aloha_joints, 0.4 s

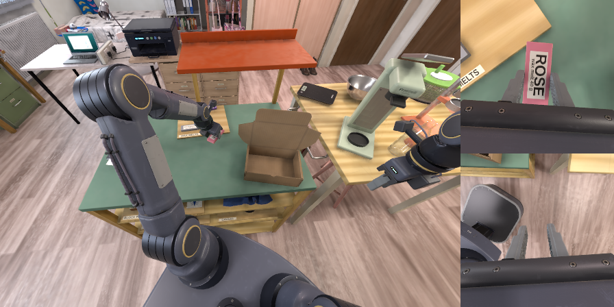R joints -10 6 -4 97 -18 76 -29, 415 -247 233, 7 5 -100, 61 -79 0, 30. L joints 11 23 -8 104 -13 24 -17, 522 346 72, 43 -2 -90, -9 -100 -2, 39. Torso joints 463. Base. Camera 40 33 650, 56 27 -79, 43 -90 0
[0.193, 0.398, -0.137, 1.810, -0.230, 0.422, -0.291, 0.35, -0.178, 0.107, -0.077, 1.689, -0.309, 1.318, -0.499, 0.27, 0.463, 0.000, 0.000, 0.000]

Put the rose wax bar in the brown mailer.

[-0.218, 0.197, -0.334, 2.028, -0.487, 0.543, 0.235, 0.27, -0.178, 0.108, -0.077, 1.689, -0.308, 1.317, -0.499, 0.27, 0.463, 0.000, 0.000, 0.000]
